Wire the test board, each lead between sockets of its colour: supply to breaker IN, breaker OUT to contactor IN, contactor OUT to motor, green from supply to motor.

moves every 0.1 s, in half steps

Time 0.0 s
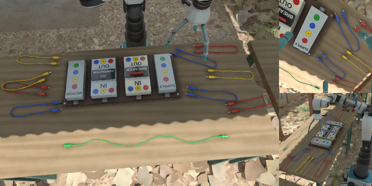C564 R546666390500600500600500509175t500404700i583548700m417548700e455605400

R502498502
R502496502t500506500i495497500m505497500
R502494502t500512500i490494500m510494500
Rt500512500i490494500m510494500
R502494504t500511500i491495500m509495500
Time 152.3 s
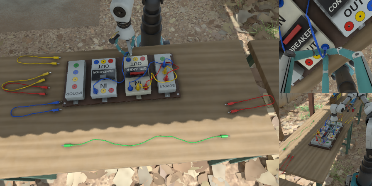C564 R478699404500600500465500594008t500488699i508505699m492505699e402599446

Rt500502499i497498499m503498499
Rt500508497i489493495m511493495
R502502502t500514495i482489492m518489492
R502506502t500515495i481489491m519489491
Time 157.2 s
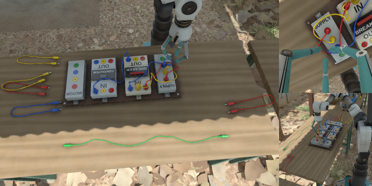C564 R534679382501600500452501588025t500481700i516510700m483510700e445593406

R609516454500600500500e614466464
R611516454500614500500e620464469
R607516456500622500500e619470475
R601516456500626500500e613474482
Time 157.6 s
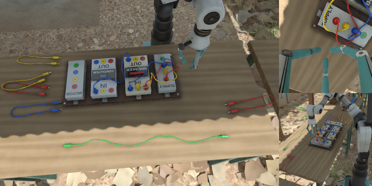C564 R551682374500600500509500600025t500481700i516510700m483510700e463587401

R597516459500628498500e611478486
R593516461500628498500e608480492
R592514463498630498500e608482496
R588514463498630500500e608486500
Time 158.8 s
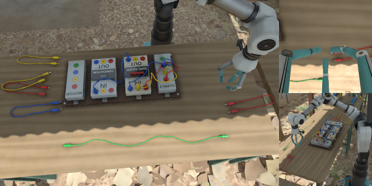C564 R592690354500600500585500448025t500481700i516510700m483510700e513589397

R597546461500624498500
R588564463500614498500e600592495
R576578470500602500500
R557584478498572500500
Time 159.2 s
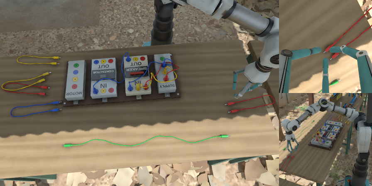C564 R605700348500600501541501409025t500481700i516510700m483510700e528602397

R543578485498544500500
R525554490
hold
hold
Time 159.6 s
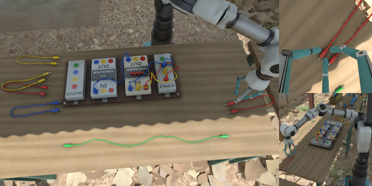C564 R609708346500600500529501404025t500481700i516510700m483510700e535611397

hold
R500500504
hold
hold
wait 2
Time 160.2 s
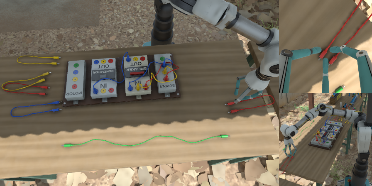C564 R609709346500600500529500404025t500481700i516510700m483510700e535611397

R500498502
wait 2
R494512494500502500500
R487528489
R483542483
R483550481
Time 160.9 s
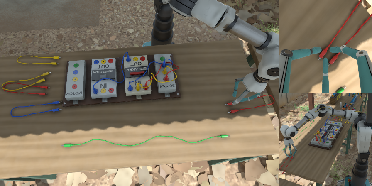C564 R608711345500600500528500404025t500481700i516510700m483510700e535614396

R489546487
R494540494
R498534500
R498528504e495532492
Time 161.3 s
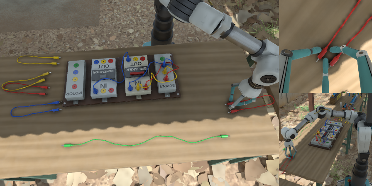C564 R606719343500600500528500404025t500481700i516510700m483510700e534618394

R500520504
Rt500504500i497498500m502498500
R500514504500502500500t500506500i496497500m504497500
hold
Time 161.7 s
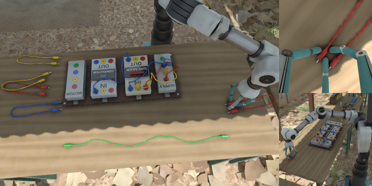C564 R606720343500600500528500404022t500482700i514509700m485508699e534620394

R500514502t500506500i496497500m504498500
Rt500506500i496497500m504498500
Ri496497500m504498500
Rt500506500i496497500m504497500
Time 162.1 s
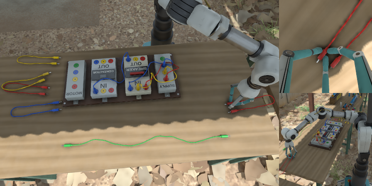C564 R606720343500600500527500404014t500484700i510506700m490506700e534620394

Rt500502499i499500500m504497500
Rt500507497i493496497m506496497
Rt500513495i486492494m512493494
Rt500518494i481490492m518491492
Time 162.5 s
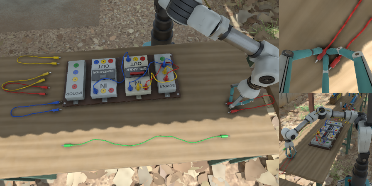C564 R606720343500600500527500404008t500485699i507505698m494505698e534620394

Ri483489493m513490494
Ri484489493m510490495
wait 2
R496476500i485488493m509489495
R488442499
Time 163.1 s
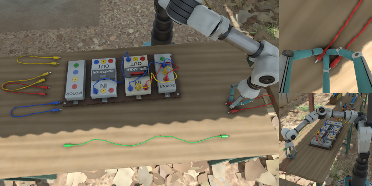C564 R606720343500600500527500404006t500486698i506505698m496505697e533620393

R459408491498500494500
R425386485495498488500t500511497i491491496m503492498
R388394476495496480500e348402475
R363412468494496476500t500513496i491490495m504491497e322412481
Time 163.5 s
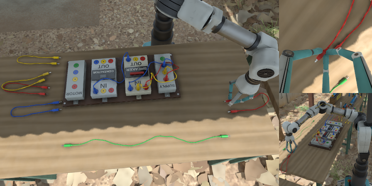C564 R597706340505600498528497404006t500485699i506504699m495504698e519608391

R347436463494494472500t500515495i489489494m507490496
R339454464494494470500t500517494i488488493m509489495
R335470462494492468500t500518494i487487492e289492499
R333482460494492466500t500517495i487487493m509488495e290512511
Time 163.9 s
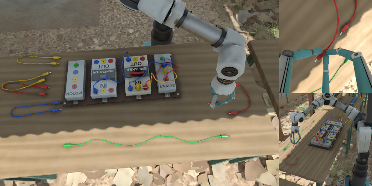C564 R574698334520598495530489405006t500485699i506504698m495504698e488600390

R331488460494492466500e297532521
R331492460495492464500e304552530
R332492458497492464500e316568540
R332494456499490462500e335580544
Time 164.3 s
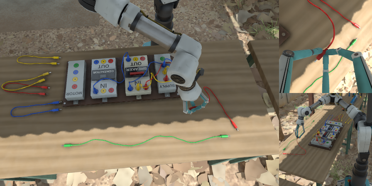C564 R549696328538592493531480407005t500485699i506504698m495504698e457605394

R332494456501490462500e359584544
R330494456505488462500t500515495i490488494m506490496e387586540
R330494454507488461500t500517494i488486493m507489495e416580532
R330494456509486461500t500516494i490487494m505490496e445576520
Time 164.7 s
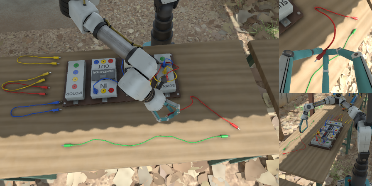C564 R528695322554584496531476408006t500485699i506504698m495504698e437617401

R331494464511486463500t500514495i492489495m503491497e472566506
R332492478515486463500i493489496m502492498
R336490504517484465500
R342488534517484465500t500516495i492488495m504490497e490570501
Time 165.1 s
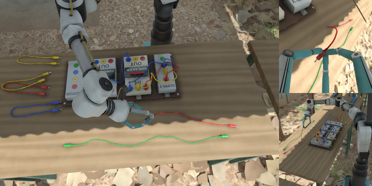C564 R500694317571570507533476409006t500485699i506504699m495504698e433626403

R355488571519484464500t500517494i490486493m506489496
R369490598520486466500i489486493m507488496
R382490619520486468500t500515495i492488494m503490497
R395488632520486470500t500517495i490486494m505489497
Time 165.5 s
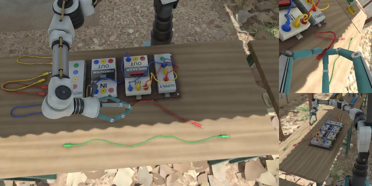C564 R479692330582555519536478409006t500485699i506503698m495503698e426635408

R404490637518486473500t500518494i490486493m506489496e438520563
R408496637518488475500t500516494i492487494m504490497
R419514622514490479500t500518494i490486494m506489496
R435532603513492485500t500516495i492487495m504490497
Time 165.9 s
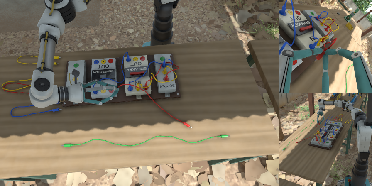C564 R465690351587541528538481410006t500485699i506503698m495503698e415637420

R459546569507494489500t500513496i495490497m501493499
R479552540
R493540519i490494495m509495496
Ri489494495
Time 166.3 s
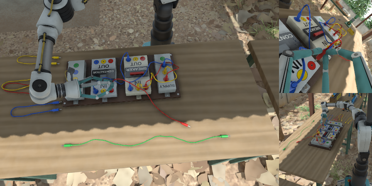C564 R460697359588536531539482410006t500485699i506504699m494504698e413640423

hold
hold
hold
hold
hold
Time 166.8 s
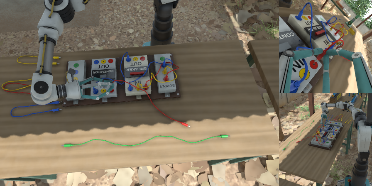C564 R460699360588536532540482410006t500486699i505505699m495505698e413641422

hold
R502496504
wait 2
R504496500496498500500
R504498498494496498500
R506502498494494498500
R504506500
